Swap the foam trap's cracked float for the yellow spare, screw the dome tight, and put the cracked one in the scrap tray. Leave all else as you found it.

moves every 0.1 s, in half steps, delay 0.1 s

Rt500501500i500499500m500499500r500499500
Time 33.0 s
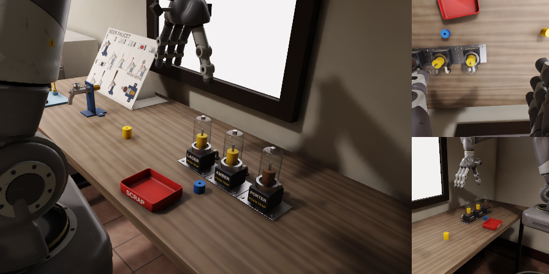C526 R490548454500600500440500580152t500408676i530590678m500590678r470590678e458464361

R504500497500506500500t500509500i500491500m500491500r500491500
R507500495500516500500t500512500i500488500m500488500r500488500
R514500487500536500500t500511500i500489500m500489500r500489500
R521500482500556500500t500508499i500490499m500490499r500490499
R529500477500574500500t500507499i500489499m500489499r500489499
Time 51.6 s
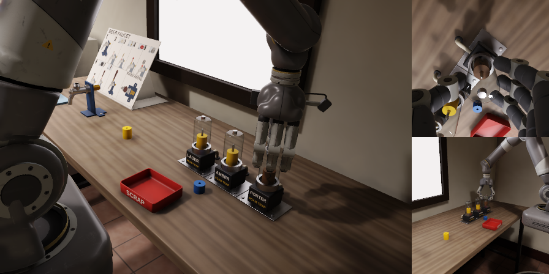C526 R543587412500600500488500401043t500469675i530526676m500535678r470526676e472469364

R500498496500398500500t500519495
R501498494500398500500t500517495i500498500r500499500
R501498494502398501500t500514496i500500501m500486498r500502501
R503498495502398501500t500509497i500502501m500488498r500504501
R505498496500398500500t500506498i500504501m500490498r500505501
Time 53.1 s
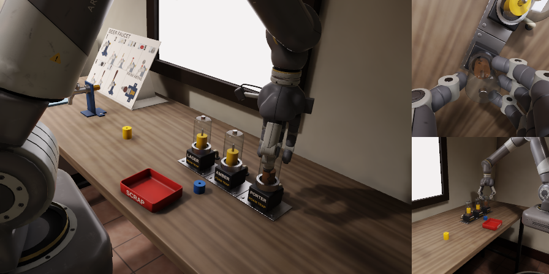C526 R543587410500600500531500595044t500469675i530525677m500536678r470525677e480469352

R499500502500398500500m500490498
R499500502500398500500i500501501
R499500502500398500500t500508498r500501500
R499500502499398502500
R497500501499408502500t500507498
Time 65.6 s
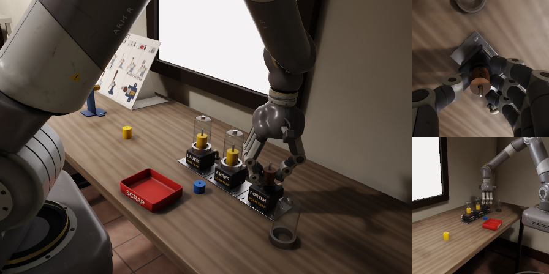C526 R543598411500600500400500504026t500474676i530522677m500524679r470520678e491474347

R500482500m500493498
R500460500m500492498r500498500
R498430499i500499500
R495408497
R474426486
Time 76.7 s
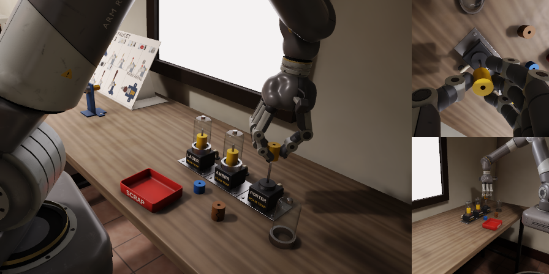C526 R544582412494600501400494502023t500478675i530516677m500525679r470518677e487471344

hold
R496504498
R497510496
R497514496
R499516497
R500518500
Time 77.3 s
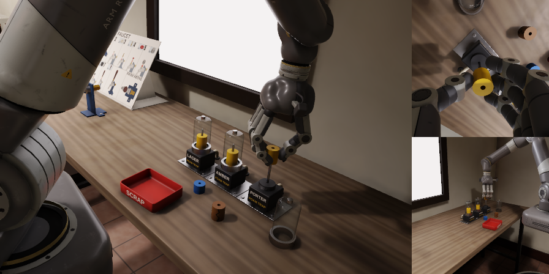C526 R543584411494600501400494502023t500478675i530516677m500525679r470518677e488472344

R500522500
R500528500t500505499
R500534500
R500538500
R500536500
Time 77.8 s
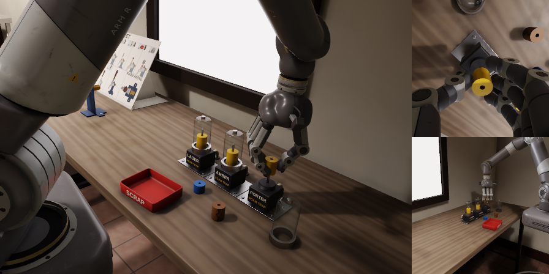C526 R543592411494600501400494502023t500477676i530516677m500524679r470518677e491474345

R500528500m500490497
R500518500t500505498i500501500m500491497
R500512500
R501506498t500503499m500494498
Rt500501500m500498500
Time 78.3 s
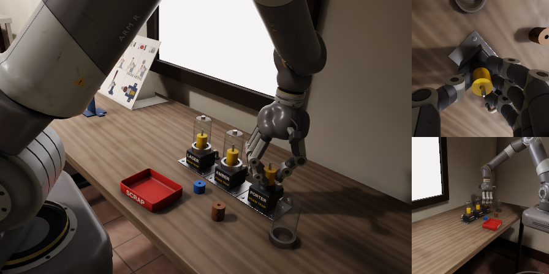C526 R543598411494600501400494502024t500477676i530517677m500524679r470518677e494476346

R500500500t500499500m500501500r500501500
Rt500498500i500502500m500502500r500503500
Rt500496500i500503500m500503500r500504500
Rt500495500i500505500m500504500r500505500
Rt500491500i500512501m500507500r500510501
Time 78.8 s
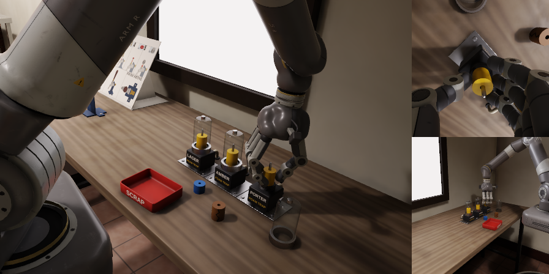C526 R544598411494600501400494502029t500475676i530519677m500527679r470520677e494476346

Ri500511501m500504499r500510501
Ri500509501
hold
hold
Ri500502500
Ri500501500
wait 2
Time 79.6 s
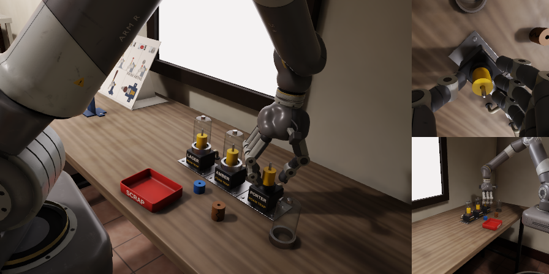C526 R544598411494600501400494502042t500467676i530531678m500532678r470531678e494476346

R498480499
R499454497
R501424489500502500500
R504410472498506499500t500496500i500504500m500504500r500505501
R508434436497516496500t500489500i500511500m500511500r500512501
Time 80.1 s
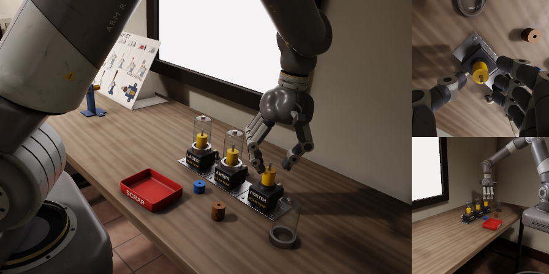C526 R544586409494600501400494503042t500467676i530531678m500532678r470531678e489472344

R512470404498524495500t500489500
R516500388498526495500r500508500
R514518391497526496500
R509528425497518496500
R506532460496510498500
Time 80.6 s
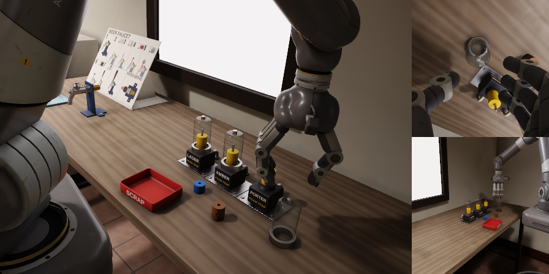C526 R547582383499600501403499525063t500456676i530542678m500542678r470542678e475465337

R501520485
hold
hold
hold
R500516500
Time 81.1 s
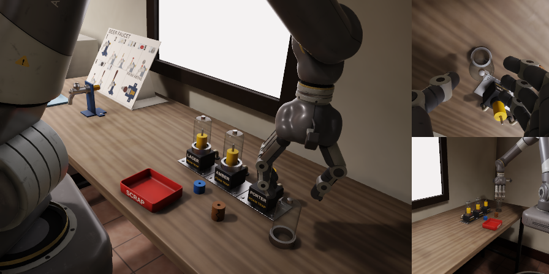C526 R548585380500600499404500527063t500456676i530542678m500542678r470543678e476465336

R500534500502500501500
R500552500
R500560500t500504500i500496500m500496500r500495500
R499552502501500498500t500506499i500497500m500497500r500497499
R500536500t500503500m500497500r500497500
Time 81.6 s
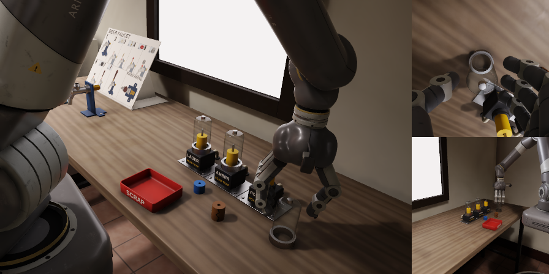C526 R548597380499600500404499527061t500457676i530541678m500541678r470541678e482468336

R501518498t500507499i500496500m500496500r500496500
R500506500t500514497i500492499m500492499r500492499
Rt500504500i500498500m500498500r500498500
Rt500502501i500497500m500497500r500497500
R500498500t500497501i500491500m500501500r500491500
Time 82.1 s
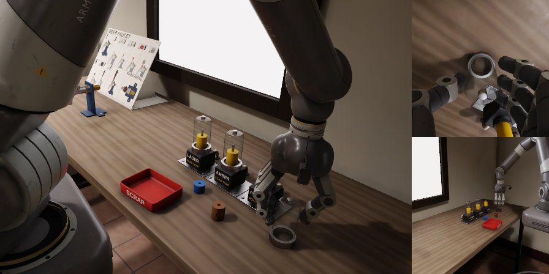C526 R548601380500600500404500528047t500466675i530535678m500536678r470535678e485469336

Rt500498501i500489500r500489500
Ri500488500r500488500
Rt500504500i500501500m500497500r500501500
Rt500515497i500498499m500491499r500498499
Rt500507500i500496500m500493500r500496500
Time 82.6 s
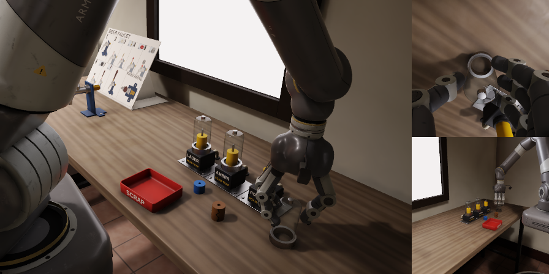C526 R548601380500600500404500528047t500465676i530525678m500536678r470525678e484469336

Rt500503500i500497500m500498500r500497500
Rt500509497i500495499m500492498r500494499
Rt500518493i500492497m500487497r500492497
Rt500521493i500491497m500486497r500491497
Rt500521493i500491497m500482496r500491497
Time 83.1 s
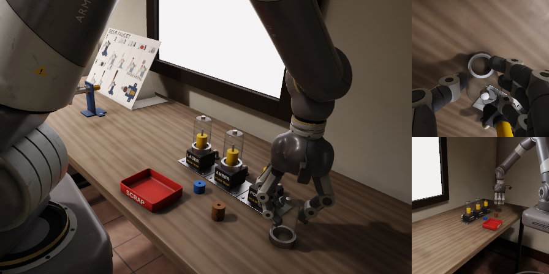C526 R548601380500600500404500528043t500471675i530519676m500537678r470519676e484469336

Rt500519494i500492498m500480496r500494499
Rm500479495
Rt500519494
R500496500
R500478500
R499450502
R499414511
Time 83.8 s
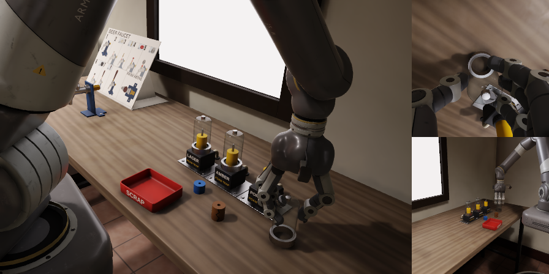C526 R548599380500600500404500528042t500471675i530518676m500537678r470516676e483469336

R497392526
R494396556501496503500
R491416586502494505500
R491436607502494505500
R489454611502494505500
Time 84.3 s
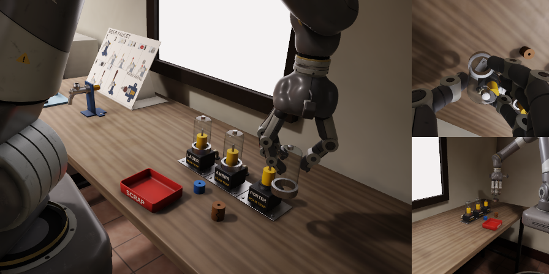C526 R546574392499600501403499525042t500471675i530518676m500537678r470516676e474465339

R490482586503496504500
R493506553
R497510521
R500504504502500501500
R500500500
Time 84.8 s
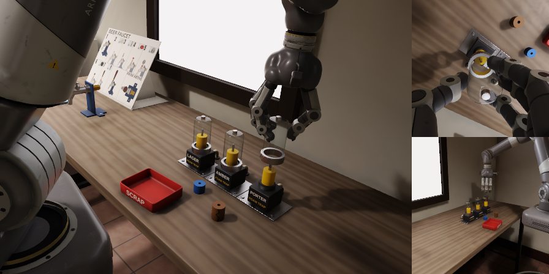C526 R544569411496600502403496523042t500471675i530518676m500537678r470516676e480468344

hold
R500504500
R500520500
R501542498
R499562497
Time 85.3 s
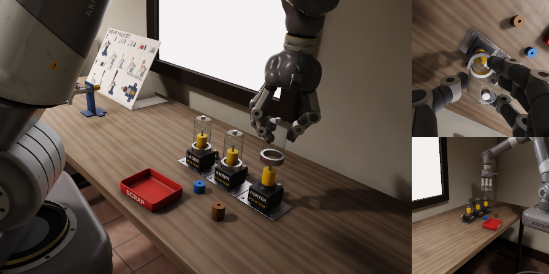C526 R544571411496600503403495523042t500471675i530518676m500537678r470516676e481468344

R498568499
R499546502
R500518500
R499506497
R500506500e506502494
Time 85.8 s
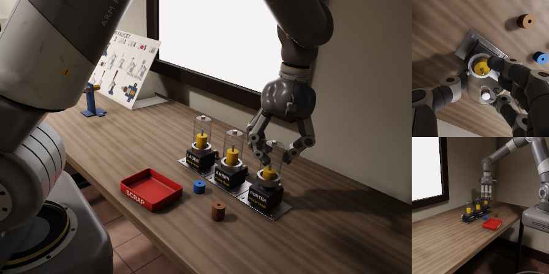C526 R544585411496600503403495522042t500471675i530518676m500537678r470516676e486471345

R500506500
R500506500
R500504500
R500504500
R500504500
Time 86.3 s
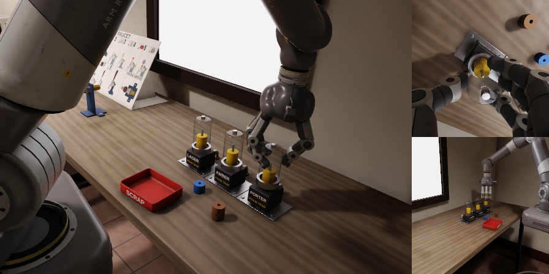C526 R544586411496600503403495522042t500471675i530518676m500537678r470516676e488472345

R500504500
hold
R500504500500502500500
R501504498500518500500
R499504497500538500500
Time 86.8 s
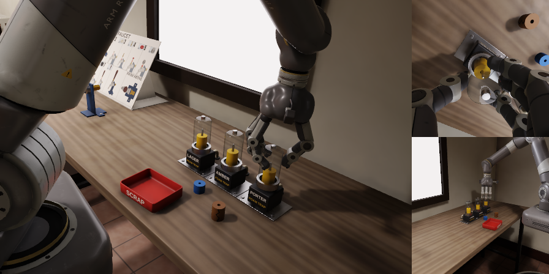C526 R544587411496600503403495523042t500472675i530518676m500537678r470516676e488472345

R497504496500564500500
R498504495500584500500
R497504496500572500500
R497504496500548500500t500518494m500478494
R498504499500536500500
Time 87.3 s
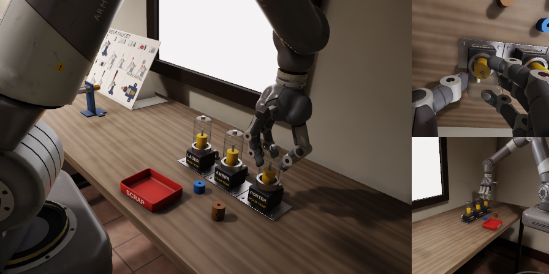C526 R544587410498600504430496572042t500472675i530518676m500537678r470516676e484470347

R498504499500534500500
R498504499500534500500
R498504499500534500500
R498504499500532500500
R498504499500532500500
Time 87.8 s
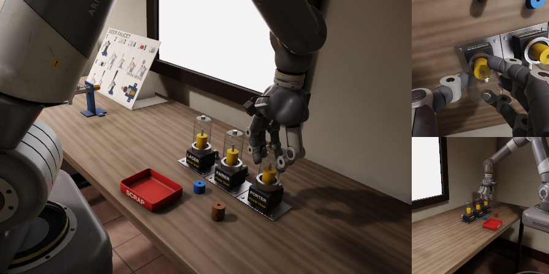C526 R543587410500600505458495590042t500472675i530518676m500537678r470516676e481469348

R498504499500532500500
R498504499500532500500
R498504499500532500500
R498504499500534500500
R498504499500534500500
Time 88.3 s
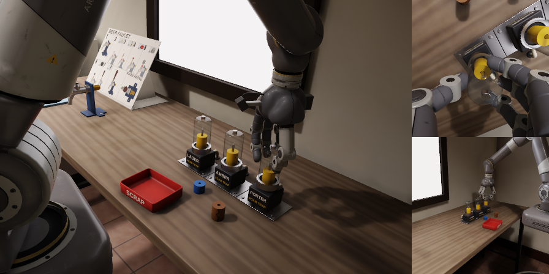C526 R543587410501600505483495599042t500472675i530518676m500537678r470516676e479468349

R498504499500532500500
R498504499500532500500
R498504499500532500500
R500500500500492500500
hold
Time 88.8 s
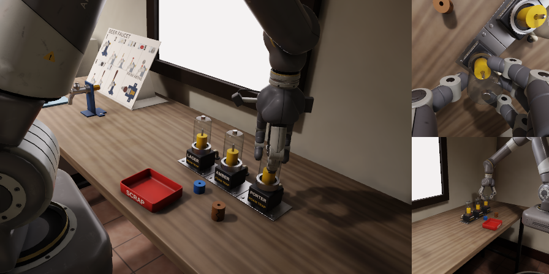C526 R543587410503600504517495598042t500472675i530518676m500537678r470516676e477467351

hold
R500500500
hold
R500500500500502500500
R500502500500510500500
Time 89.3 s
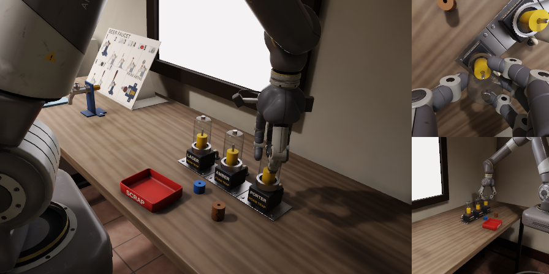C526 R543587410503600504508496600042t500471675i530518676m500537678r470516676e478467350

R498504499500518500500
R498504499500526500500
R498504499500534500500
R498504499500542500500
R497504501500552500500
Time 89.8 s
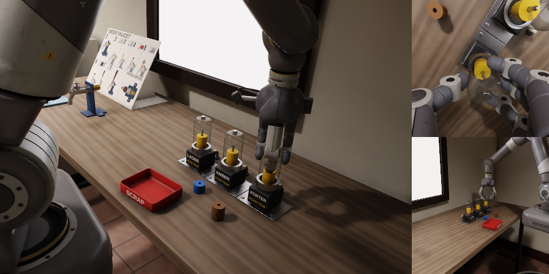C526 R542587410503600504531495595042t500472675i530518676m500537678r470516676e477467351

R497504501500566500500
R497504501500578500500
R496504503500586500500
R496504503500592500500t500512497i500496499m500485496r500498499
R496504503500594500500t500503500i500499500m500496500r500499500
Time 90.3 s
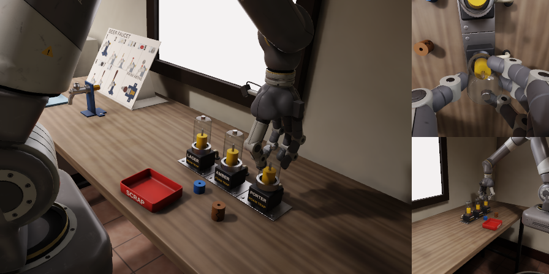C526 R542587411505600501585495553042t500471675i530518676m500537678r470516676e474467355

R498504504500594500500t500499500i500501500m500501500r500501500
R500504504500592500500t500499500i500501500m500501500r500501500
R503504504500594500500i500501500r500501500
R504502502499594502500
R504502500500594500500
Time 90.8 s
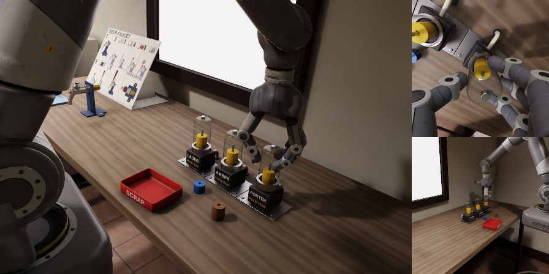C526 R542588412503600497594496467046t500469675i530519676m500539679r470517676e473468360

R505502498500594500500
R505500498500592500500t500501499i500502500m500499500
R505500498500592500500m500497500
R505500498500594500500t500502499m500495500
R504500497500594500500t500503499m500493500
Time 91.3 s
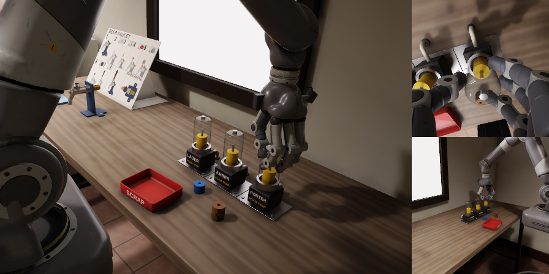C526 R542588412499600496533496406046t500468675i530520676m500537678r470517677e473469365

R504500497500592500500t500504499m500493500
R504500497500592500500m500493500e501504510
R504502497500588500500t500505499i500499500m500493499
R503500499500572500500m500492499
R501500498500552500500t500500499i500507500m500498499r500508500
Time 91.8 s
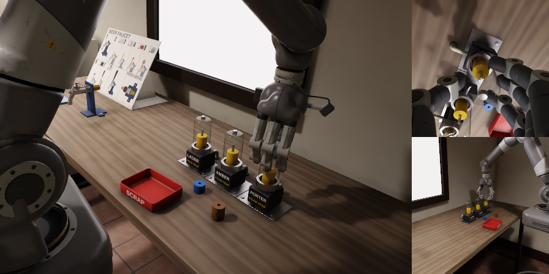C526 R543588412496600498450496413044t500467675i530520676m500534679r470517677e472470368

R501500498500526500500t500493500i500518501m500503499r500520501
R501500498t500490500i500518501m500504498r500520501
Rt500490500i500513501m500504498r500515501
Rt500495501i500506501m500503500
hold
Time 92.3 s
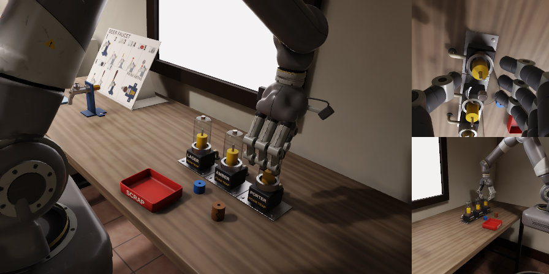C526 R543588412496600498436496423056t500458675i530537678m500538677r470537678e472470369

Rt500501501
R500500500500490500500t500501500i500501500r500501500
R498500499500468500500
R496498498501442498500
R497496496502418496500
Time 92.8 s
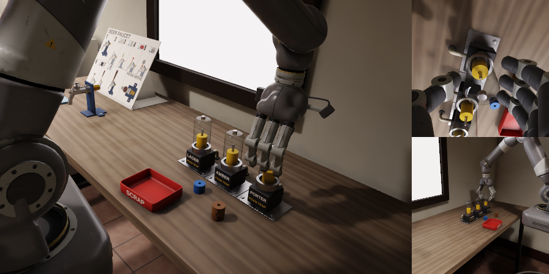C526 R543588411496600498450496413057t500458676i530539678m500539678r470539678e472470369

R499498497504404497500
R500500500503400499500
R500500500503400499500
R500498500503402499500
R498498499504402500500
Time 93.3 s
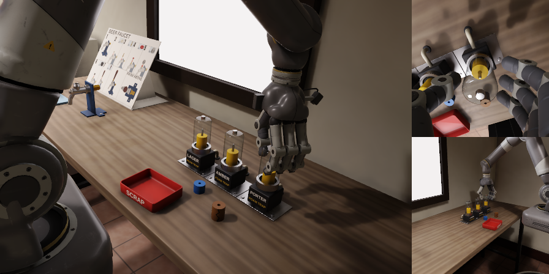C526 R543587411500600499539499408057t500458676i530539678m500539678r470539678e472469364

R500500500502400501500
R500500500500400500500
R500500500500400500500
R500500500502398501500
R502500501502398501500
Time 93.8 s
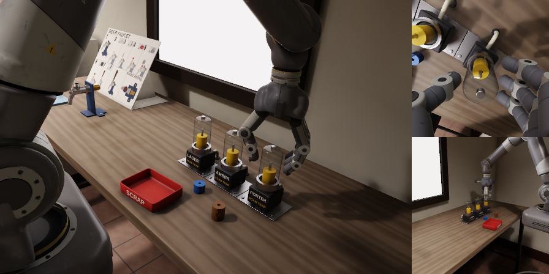C526 R543587411500600500598500481057t500458676i530539678m500539678r470539678e474468360

R502500501500400500500e514502483
R500500500500398500500
R501500498500398500500
R500500500500400500500
R499500502500398500500
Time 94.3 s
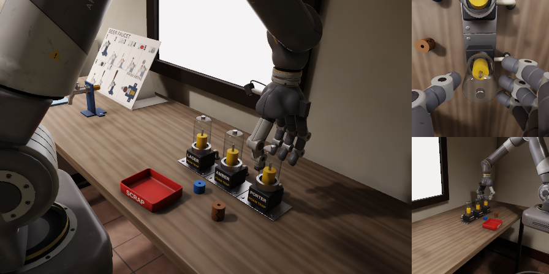C526 R543587411500600500570500571057t500458676i530539678m500539678r470539678e478469356

R498500499500398500500
R499500497500400500500
R500500500500398500500
R500500500500398500500
R500500500500398500500
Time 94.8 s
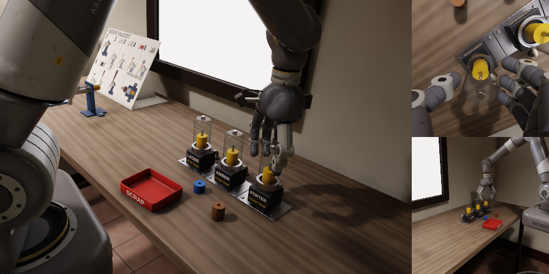C526 R543587411500600500479500598057t500458676i530539678m500539678r470539678e481469352

R500500500500400500500
R500500500500400500500
R500500500500402500500t500505500i500495500m500495500r500496500
R501500498500418500500t500510500i500490500r500490500
R503500499500438500500t500510500i500495500m500495500e515506485
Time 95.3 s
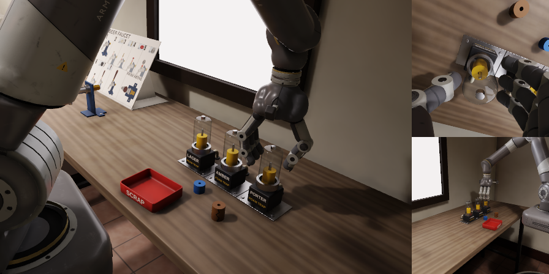C526 R543587411500600500409500540054t500460676i530538678m500537678r470538678e484470348

R503500499500468500500t500505500i500495500m500495500r500496500
R502500501500500500500t500499500i500496500m500495500r500497500
R500500500500528500500t500505499i500497499m500496499
R500500500500554500500t500514496i500493498m500492498r500494499
R501500498500578500500t500523492i500490497m500488496r500490497
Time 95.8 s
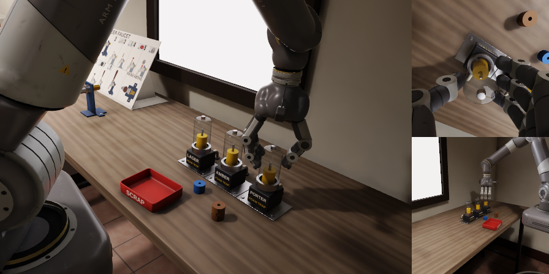C526 R543587411500600500406500535045t500466676i530530678m500534678r470530678e485471347

R498500499500594500500m500487497
R497498501500600500500t500519494i500493499m500484496r500493498
R496498503500602500500t500515496i500498500m500484497r500498500
R496498503500602500500t500513497i500501501m500487498r500500501
R496498503500602500500t500510497i500503501m500489498r500502501
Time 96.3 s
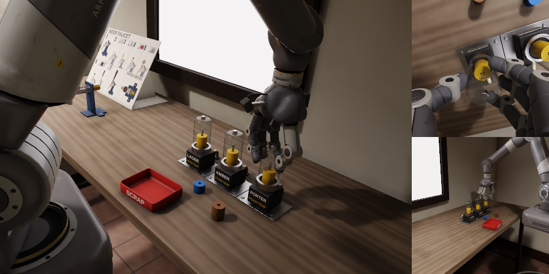C526 R543588410499600500471500596042t500470675i530520675m500536678r470521675e482469350

R498498504498602499500t500508498i500504501m500490498r500503501
R498498504498602499500t500505499i500505501m500491499r500504501
R500500504500602500500t500503499m500492499r500505501
R501500503500602500500t500503499i500504501m500493499r500504501
R501500503500602500500m500493499
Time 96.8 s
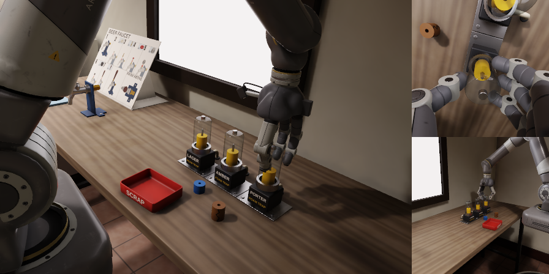C526 R542587411500600500564500577044t500468676i530525677m500536678r470525677e478469355

R500500500500602500500t500506498i500501500m500491498r500501500
R500500500500602500500t500510498i500498500m500490498r500498500
R500500500500602500500t500511497i500497499
R500500500500602500500t500511497m500489498r500497499
R502500501500602500500
